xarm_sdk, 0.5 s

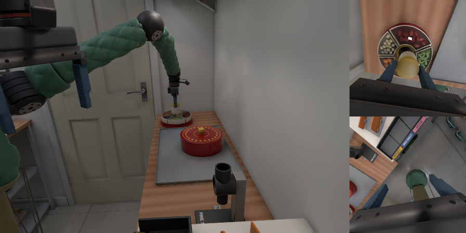R 636 81 1307, 0 0 -100, 0 -100 0, 110. L 182 1062 969, 0 -1 -100, 56 -83 1, 56. Base. Camera 983 -77 1411, -54 76 -35, 82 56 -5
right.set_servo_cartesian([636.4, 81.1, 1306.5, 179.9, 0.1, 0.0])
right.set_gripper_position(850)
left.set_servo_cartesian([182.5, 1062.3, 969.3, 179.7, 0.3, 34.4])
left.set_gripper_position(429)
base.move(0.0, 0.0, 0.0)

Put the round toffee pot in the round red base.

right.set_servo_cartesian([637.3, 79.3, 1306.3, 179.8, 0.1, 0.0])
left.set_servo_cartesian([179.2, 1070.3, 960.9, 180.0, 0.0, 34.4])
left.set_gripper_position(361)
